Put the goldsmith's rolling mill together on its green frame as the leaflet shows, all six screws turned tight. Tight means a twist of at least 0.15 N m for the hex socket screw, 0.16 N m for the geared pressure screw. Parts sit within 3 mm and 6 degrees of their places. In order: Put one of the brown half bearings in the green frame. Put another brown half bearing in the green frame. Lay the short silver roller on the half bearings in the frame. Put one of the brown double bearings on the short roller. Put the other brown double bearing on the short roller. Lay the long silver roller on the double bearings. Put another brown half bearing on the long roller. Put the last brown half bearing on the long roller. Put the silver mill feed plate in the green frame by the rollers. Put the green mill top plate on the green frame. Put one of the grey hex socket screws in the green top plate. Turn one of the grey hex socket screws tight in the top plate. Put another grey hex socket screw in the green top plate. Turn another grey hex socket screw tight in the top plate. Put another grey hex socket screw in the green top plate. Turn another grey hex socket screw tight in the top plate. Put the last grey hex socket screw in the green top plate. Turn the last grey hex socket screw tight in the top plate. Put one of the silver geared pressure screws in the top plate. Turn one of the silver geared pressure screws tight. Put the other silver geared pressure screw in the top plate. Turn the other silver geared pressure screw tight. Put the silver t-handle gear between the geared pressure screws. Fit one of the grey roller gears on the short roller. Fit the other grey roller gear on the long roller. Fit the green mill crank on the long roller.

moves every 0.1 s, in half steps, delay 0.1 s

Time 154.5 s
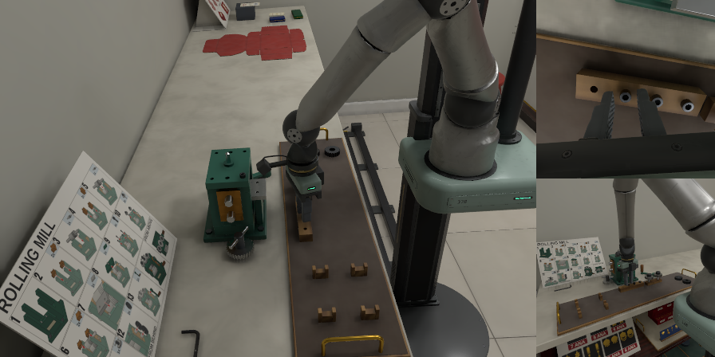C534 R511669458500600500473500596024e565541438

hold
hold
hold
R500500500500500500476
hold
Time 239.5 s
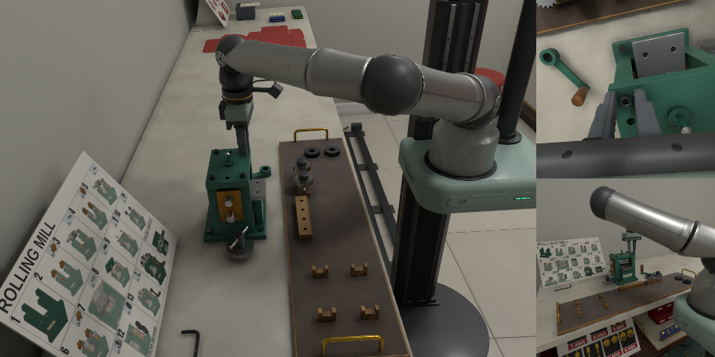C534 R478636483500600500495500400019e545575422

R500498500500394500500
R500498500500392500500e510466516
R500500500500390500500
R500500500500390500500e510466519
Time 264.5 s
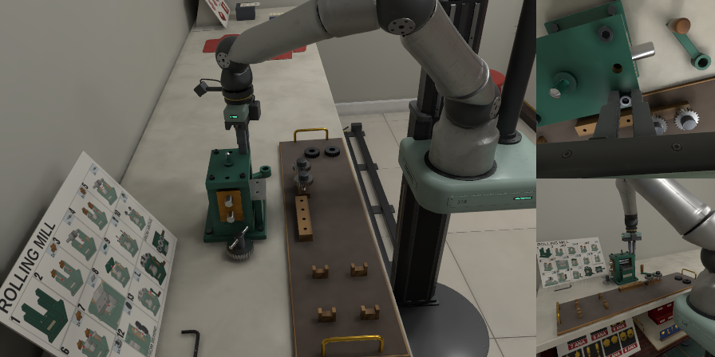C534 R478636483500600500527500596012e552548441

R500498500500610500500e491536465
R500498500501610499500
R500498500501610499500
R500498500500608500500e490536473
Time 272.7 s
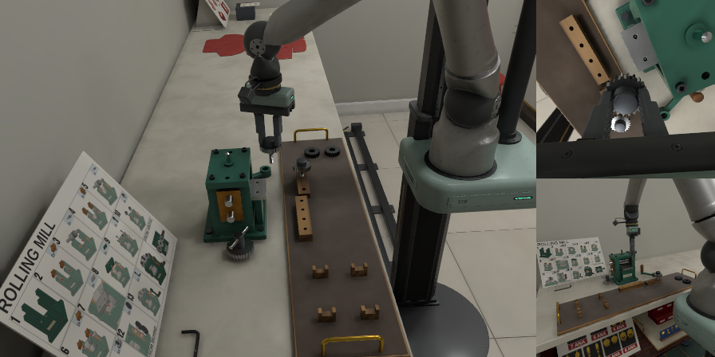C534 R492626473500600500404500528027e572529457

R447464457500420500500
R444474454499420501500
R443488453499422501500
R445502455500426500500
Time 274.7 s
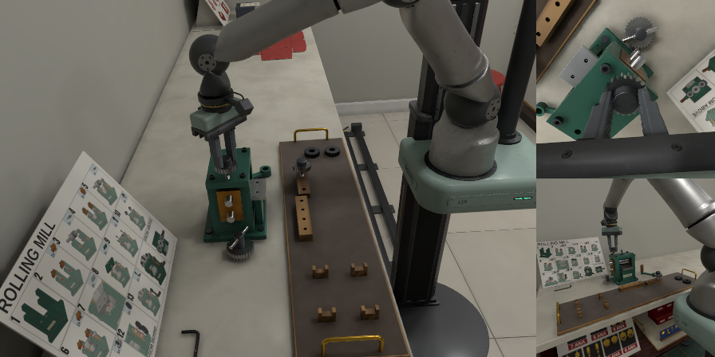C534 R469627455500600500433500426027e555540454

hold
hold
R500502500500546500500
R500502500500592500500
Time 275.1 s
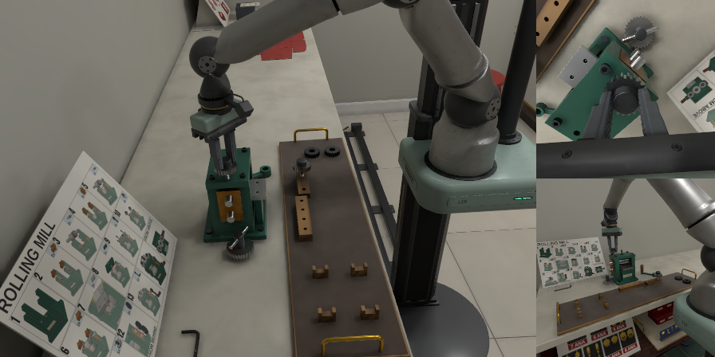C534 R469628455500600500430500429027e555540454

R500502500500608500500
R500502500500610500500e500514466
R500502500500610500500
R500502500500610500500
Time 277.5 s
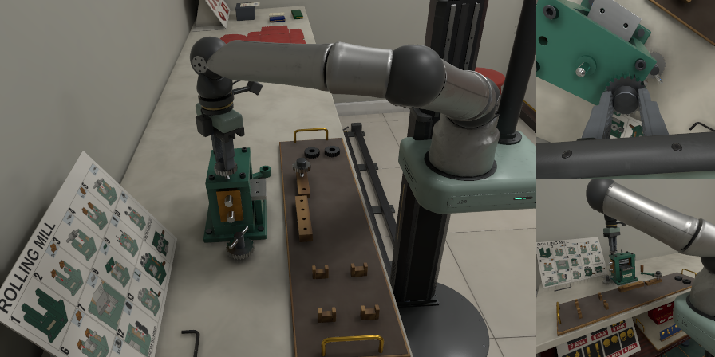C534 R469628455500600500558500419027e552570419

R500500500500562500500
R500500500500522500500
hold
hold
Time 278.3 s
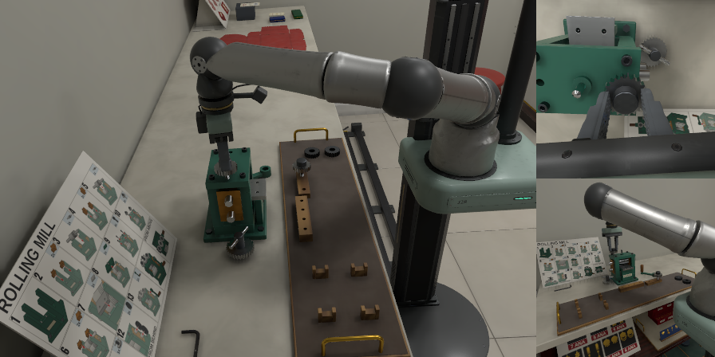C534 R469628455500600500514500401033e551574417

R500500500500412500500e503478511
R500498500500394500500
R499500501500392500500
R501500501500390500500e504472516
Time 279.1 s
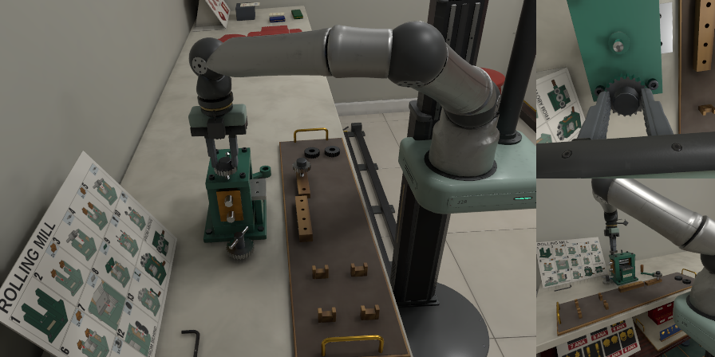C534 R469628455500600500600500506033e553563423

R500500500500392500500
R501500501500390500500e505472523
R501500499500390500500
R500500497500392500500
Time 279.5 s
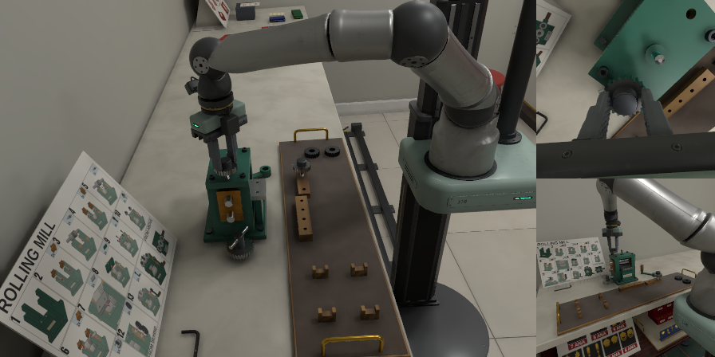C534 R469628455500600500563500578033e555556428

R499500501499392501500e502474528
R500500503500390500500
R500500500500390500500
R500498500500390500500
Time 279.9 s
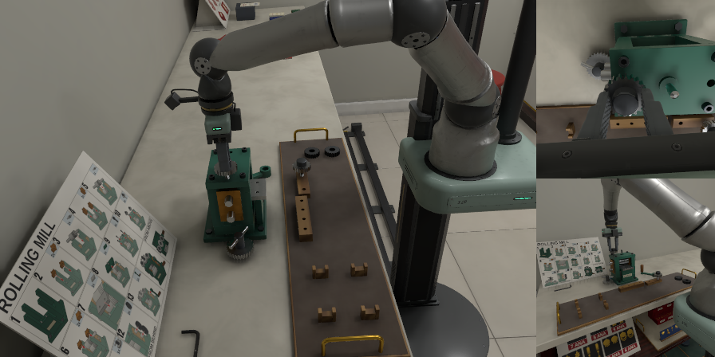C534 R469628455500600500485500599033e555550435

R500500500500390500500e501480527
R501500499500392500500
R500500500500392500500
R500498500500390500500
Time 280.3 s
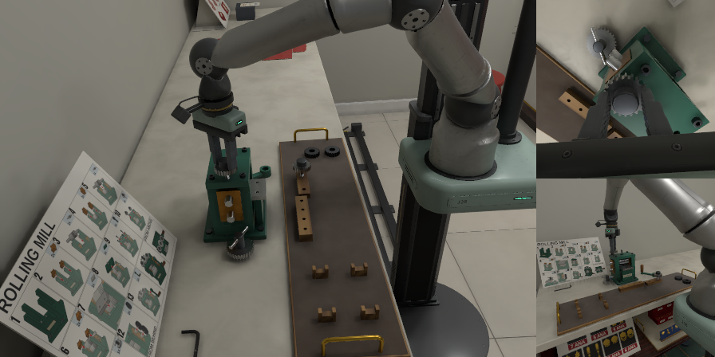C534 R469628455500600500417500555033e555545441

R500500500500390500500e500486528
R500500500500392500500
R500500500500390500500
R500500500499390501500
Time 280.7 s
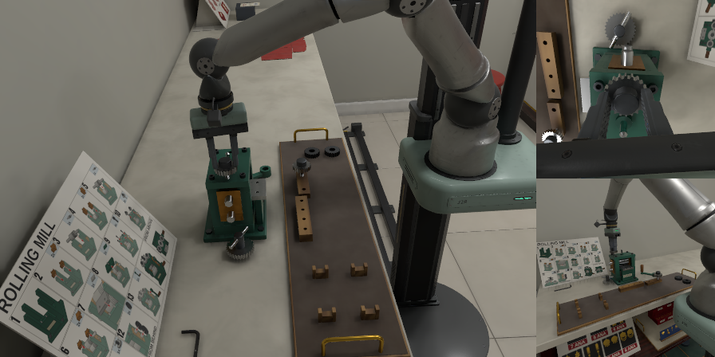C534 R469628455500600500403500475033e555542448

R500500500499400501500e498490524
R500498500500438500500
hold
hold
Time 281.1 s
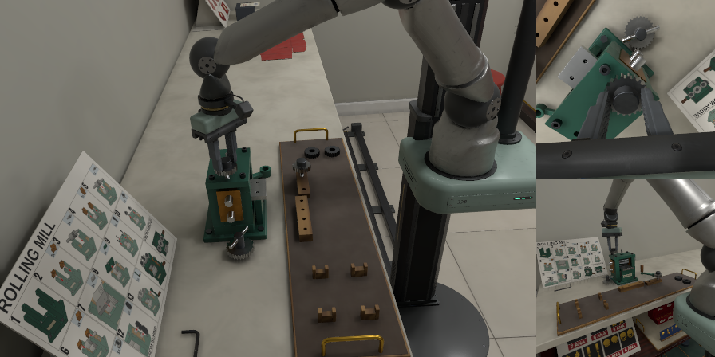C534 R469628455500600500434500425033e555540454

R500500500500500500467
hold
hold
hold
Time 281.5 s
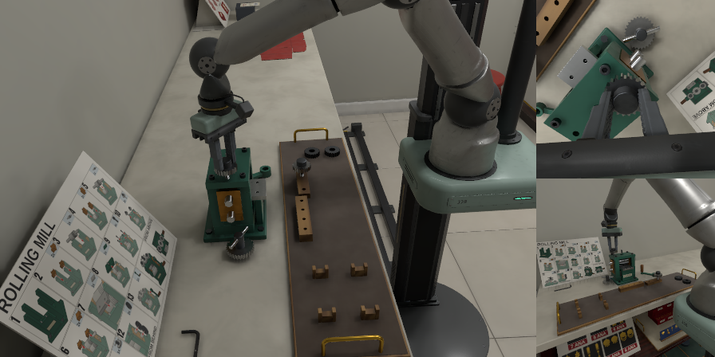C534 R469628455500600500434500425027e555540454

R500502500500508500500
R500502500500546500500
R500502500500588500500
R500502500500606500500
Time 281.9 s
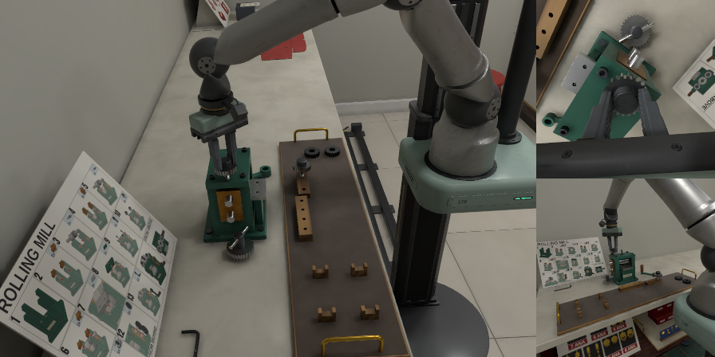C534 R469628455500600500418500443027e555540453

R500502500500610500500e502514467
R500500500500610500500
R500500500500610500500
R500500500500610500500e500518466
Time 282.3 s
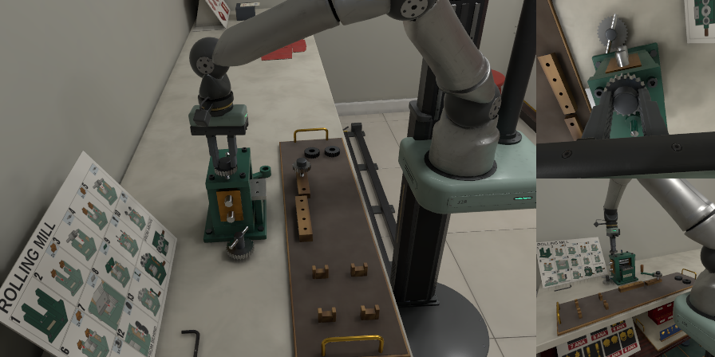C534 R469628455500600500402500522027e555543446

R500500500501610499500
R500500500501610499500
R500500500500610500500e499522467
R500500500500610500500
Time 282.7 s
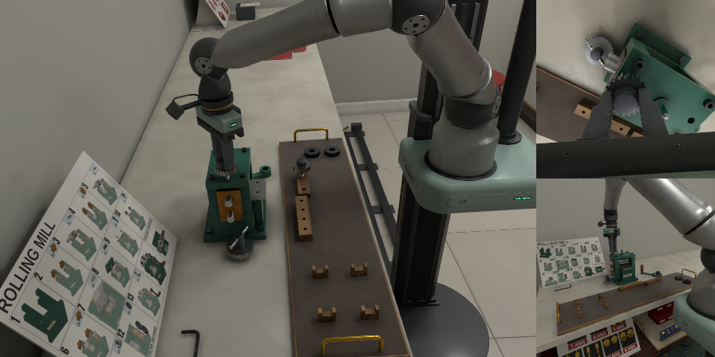C534 R469628455500600500451500587027e555547439

R500500500500610500500
R500500500500608500500e496528467
R500500500500608500500
R500500500500610500500
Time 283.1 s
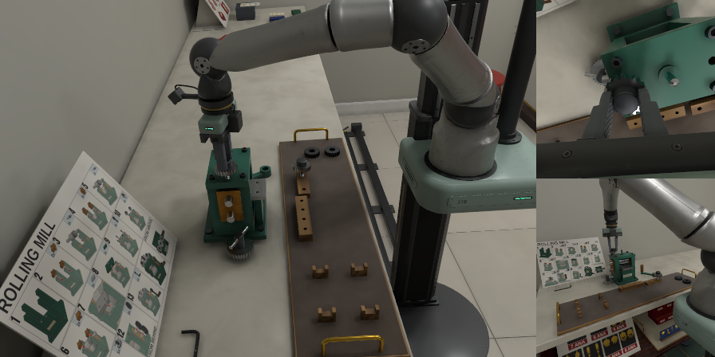C534 R469628455500600500522500598027e555552432

R500500500500610500500e495532472
R500500500500610500500
R500500500500610500500
R500500500500610500500e493532476
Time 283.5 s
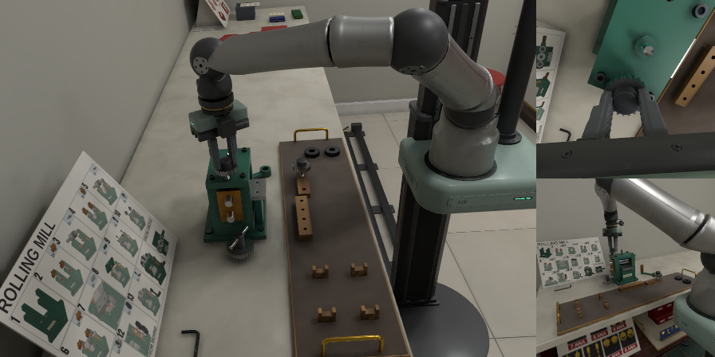C534 R469628455500600500592500540027e554559426

R500500500500610500500
R500500500500610500500e493534479
R500498500500608500500
R500498500500608500500
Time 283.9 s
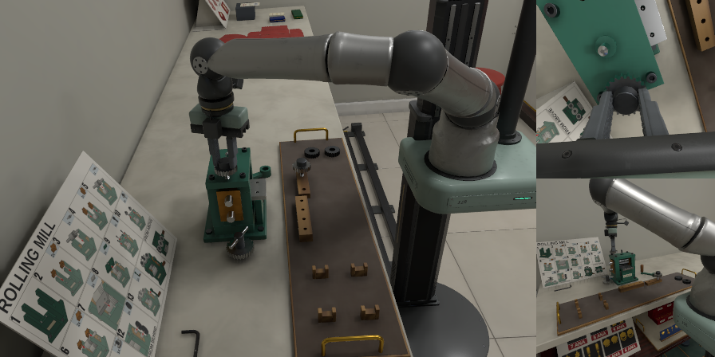C534 R469628455500600500591500458027e553566421

R500498500499610499500e490532484
R500498500499610499500
R500498500501602499500
R500498500500562500500
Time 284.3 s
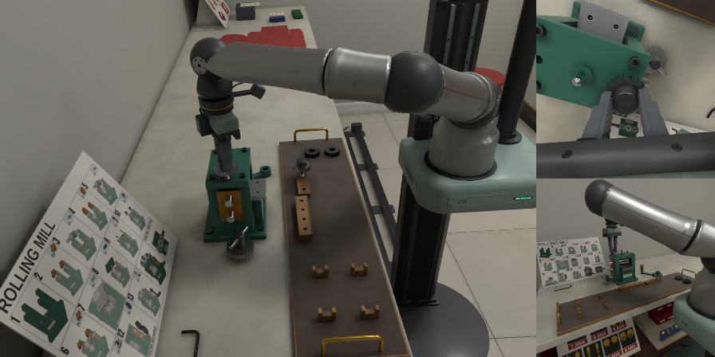C534 R469628455500600500531500405027e552572418

R500498500500522500500
hold
hold
R500500500500500500510
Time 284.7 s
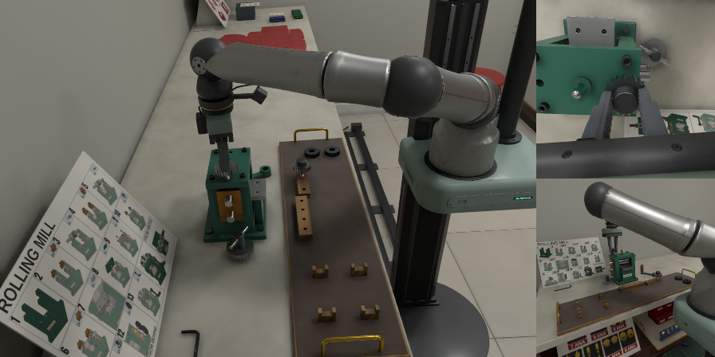C534 R469628455500600500513500401027e551574417

R500500500500492500506e497504500
R500502500500454500500e500496503
R500502500500412500500
R500500500500394500500e505470514
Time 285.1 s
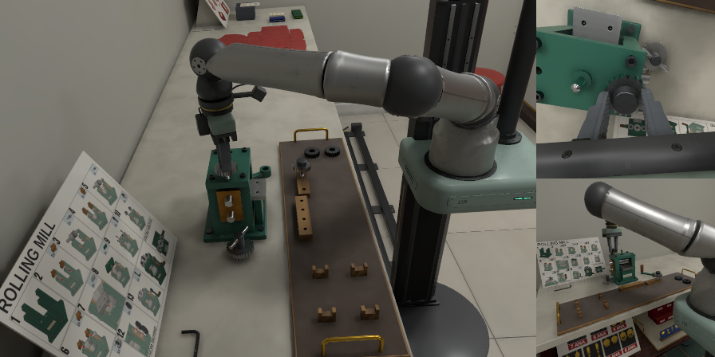C534 R469629455500600500536500407033e551573417

R500500503500392500500
R500500500500390500500e505472514
R500498500500390500500
R500500500500390500500
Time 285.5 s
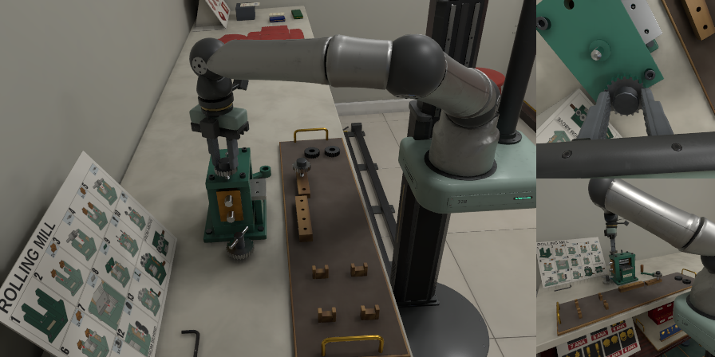C534 R469629455500600500593500464033e553567421

R500500500500390500500e505472520
R500500500500390500500
R500500500500392500500
R501498501500392500500e504470524
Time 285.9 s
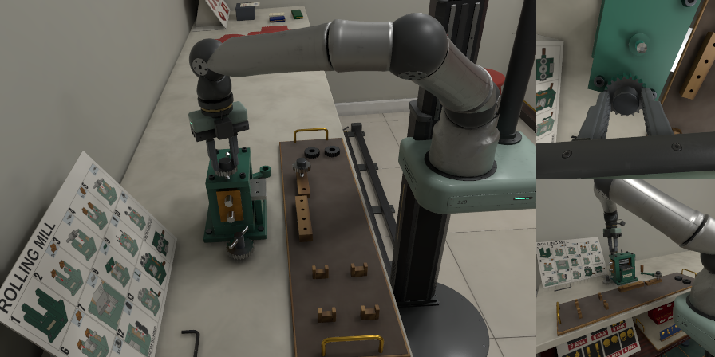C534 R469629455500600500589500545033e554560425

R500500500500390500500
R499500499500390500500e502474525
R500498500500390500500
R500500500500392500500
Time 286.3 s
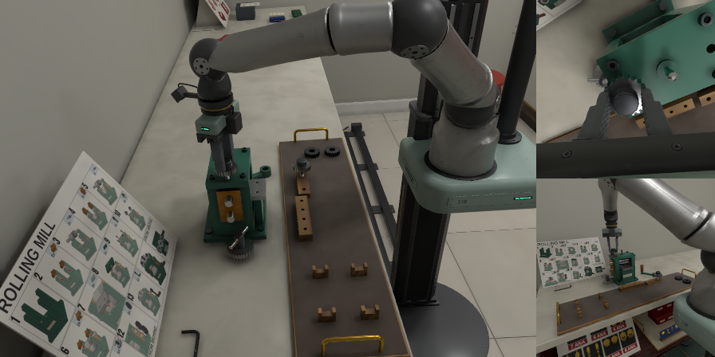C534 R469629455500600500526500597033e555554431

R500500500500392500500e502476528
R501500501500390500500
R501500499500390500500
R500500500500392500500e501482530
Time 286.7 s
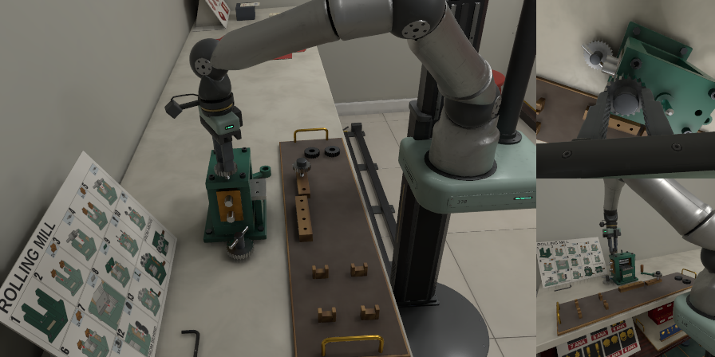C534 R469629455500600500455500589033e555548438

R500500500500392500500
R500500500500390500500
R500498503500390500500e498484530
R500500500500390500500
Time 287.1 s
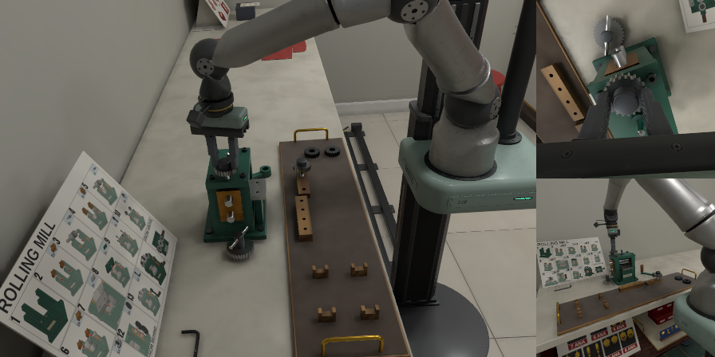C534 R469629455500600500401500517033e555544445

R500500497500392500500
R500500500500392500500
R500500500500398500500e498490524
R500500500499436501500
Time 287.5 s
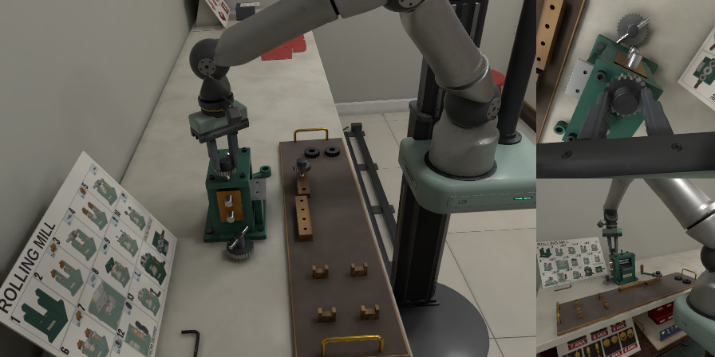C534 R469629455500600500421500439033e555541452

R500500500
hold
R500500500501500499467
hold
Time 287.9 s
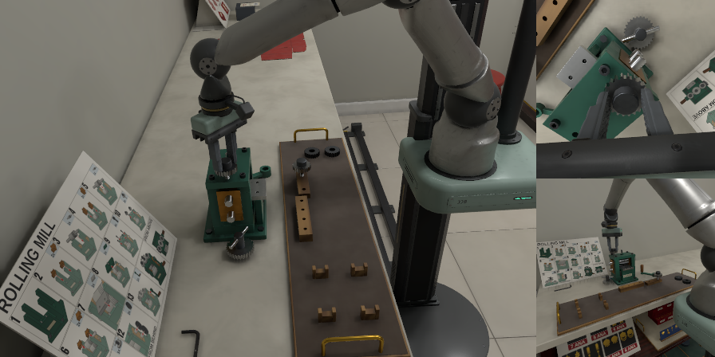C534 R469629455499600500434500425029e555540454

hold
hold
R500500500500508500500
R500500500500546500500
R500500500500588500500
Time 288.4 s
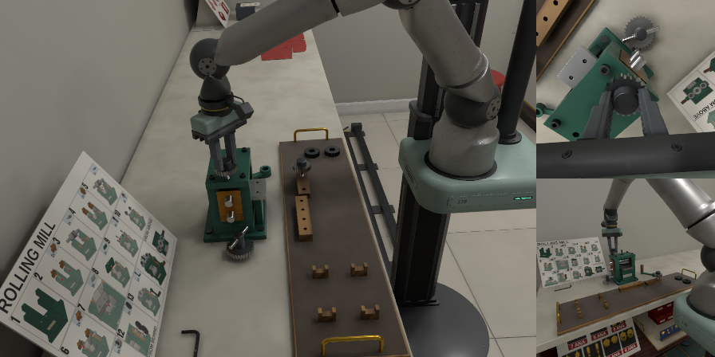C534 R469629455500600500432500426027e555540453

R500500500500606500500e502512470
R500500500500610500500
R500500500500610500500
R500500500500610500500e500518466
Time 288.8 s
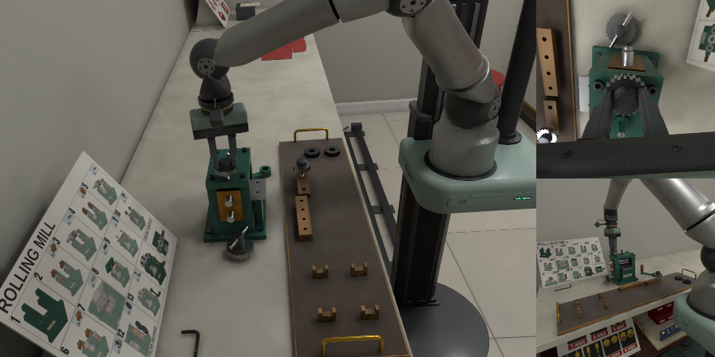C534 R469629455500600500400500492027e555542448

R500500500500610500500
R500500500500608500500
R500500500500608500500e499522467
R500500500500610500500
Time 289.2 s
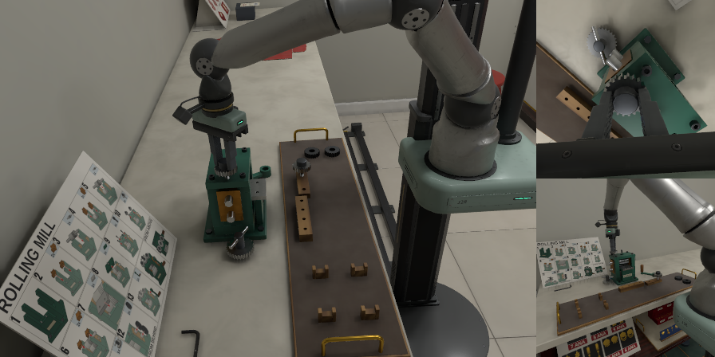C534 R469629455500600500427500568027e555546441

R500500500500610500500
R500498500500610500500e496526467
R500498500499610499500
R500498500500610500500
